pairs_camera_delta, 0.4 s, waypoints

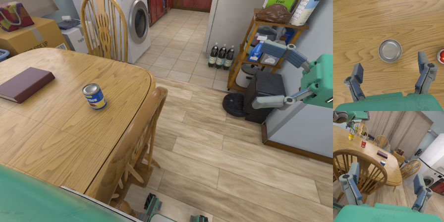R 175 -76 272, -93 -24 29, 34 -87 36, 116. L -970 236 302, -49 43 75, 29 -74 61, 116. Base. Head 20 50. Camera 1302, 0 -64 -77

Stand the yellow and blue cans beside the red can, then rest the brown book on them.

R: position x=+0 y=+0 z=+0 | L: position x=-17 y=+21 z=+40 | base forward=+0 left=+0 turn_left=+0.0 | head pan=+0.1 tilt=+0.0
